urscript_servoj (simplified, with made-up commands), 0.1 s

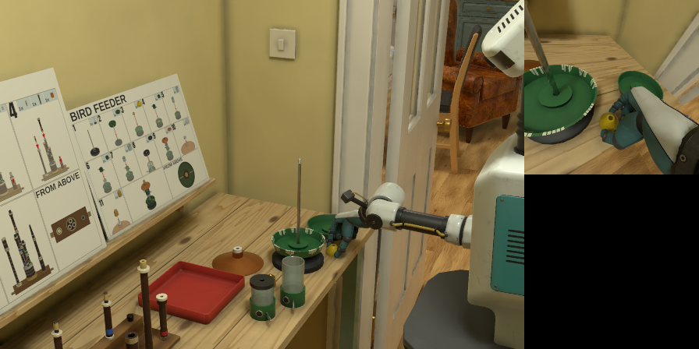R joints 6 41 86 29 -48 55, 506 -506 777, 29 29 -91, 71 -70 0, 21, tips 15 22 124, 15 71 125, 6 45 64, -10 41 58, -21 41 52. Torso joints 319. Base. Camera -52 1034 1623, 42 -83 -36, -89 -45 0
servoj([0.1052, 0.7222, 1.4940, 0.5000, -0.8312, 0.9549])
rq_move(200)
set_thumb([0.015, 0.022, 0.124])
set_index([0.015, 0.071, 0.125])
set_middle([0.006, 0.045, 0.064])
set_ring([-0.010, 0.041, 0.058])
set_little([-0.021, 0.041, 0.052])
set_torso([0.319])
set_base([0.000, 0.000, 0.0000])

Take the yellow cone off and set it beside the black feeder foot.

servoj([0.1074, 0.7169, 1.4868, 0.4974, -0.8267, 0.9508])
rq_move(241)
set_thumb([0.016, 0.029, 0.123])
set_index([0.016, 0.065, 0.125])
set_ring([-0.011, 0.042, 0.057])
set_base([0.000, 0.000, -0.0001])
